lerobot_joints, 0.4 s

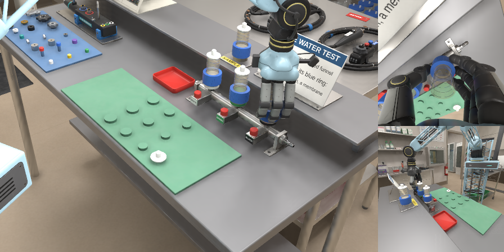R joints 10 58 -35 78 36 55 101, 754 -402 961, 0 0 -100, -90 -44 0, 51, tips 0 -34 176, 30 27 177, 0 40 179, -30 26 176. Torso joints 597. Camera -231 -595 1626, 73 32 -60, 42 -91 4
{"j1.pos": 10.1, "j2.pos": 58.0, "j3.pos": -34.5, "j4.pos": 77.7, "j5.pos": 36.0, "j6.pos": 55.4, "j7.pos": 101.3, "grip.pos": 33, "thumb_x.pos": 0.0, "thumb_y.pos": -34.0, "thumb_z.pos": 175.8, "index_x.pos": 30.3, "index_y.pos": 27.1, "index_z.pos": 177.0, "middle_x.pos": 0.0, "middle_y.pos": 39.9, "middle_z.pos": 178.7, "ring_x.pos": -30.3, "ring_y.pos": 25.8, "ring_z.pos": 176.3, "t1.pos": 596.6}

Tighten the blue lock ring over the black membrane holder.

{"j1.pos": 6.1, "j2.pos": 60.9, "j3.pos": -42.8, "j4.pos": 77.6, "j5.pos": 44.4, "j6.pos": 58.6, "j7.pos": 140.4, "grip.pos": 24, "thumb_x.pos": 0.0, "thumb_y.pos": -22.0, "thumb_z.pos": 172.8, "index_x.pos": 30.3, "index_y.pos": 25.3, "index_z.pos": 176.3, "middle_x.pos": 0.0, "middle_y.pos": 24.7, "middle_z.pos": 176.0, "ring_x.pos": -30.3, "ring_y.pos": 26.4, "ring_z.pos": 176.4, "t1.pos": 596.6}
